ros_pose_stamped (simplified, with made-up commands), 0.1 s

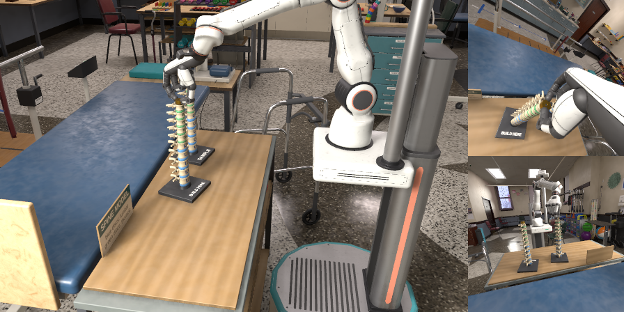R 662 101 369, 0 2 -100, 85 -53 -1, 9, tips 25 44 154, 25 86 156, 9 64 89, -14 61 79, -31 60 72. Base. Camera 253 1429 903, 14 -87 -48, -99 -16 0
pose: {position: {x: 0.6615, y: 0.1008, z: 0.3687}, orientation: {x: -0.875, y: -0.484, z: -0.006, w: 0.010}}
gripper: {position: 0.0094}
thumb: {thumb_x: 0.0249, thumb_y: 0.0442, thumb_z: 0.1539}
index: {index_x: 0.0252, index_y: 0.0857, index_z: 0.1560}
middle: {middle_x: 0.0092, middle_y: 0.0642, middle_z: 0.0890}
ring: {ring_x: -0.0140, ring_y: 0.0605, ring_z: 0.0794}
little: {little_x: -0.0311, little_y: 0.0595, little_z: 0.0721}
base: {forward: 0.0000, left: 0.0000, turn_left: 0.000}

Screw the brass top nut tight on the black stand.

pose: {position: {x: 0.6594, y: 0.1008, z: 0.3657}, orientation: {x: -0.953, y: -0.303, z: 0.001, w: 0.006}}
gripper: {position: 0.0000}
thumb: {thumb_x: 0.0253, thumb_y: 0.0552, thumb_z: 0.1496}
index: {index_x: 0.0272, index_y: 0.0729, index_z: 0.1500}
middle: {middle_x: 0.0092, middle_y: 0.0643, middle_z: 0.0890}
ring: {ring_x: -0.0142, ring_y: 0.0603, ring_z: 0.0795}
little: {little_x: -0.0305, little_y: 0.0595, little_z: 0.0720}
base: {forward: 0.0000, left: 0.0002, turn_left: 0.000}
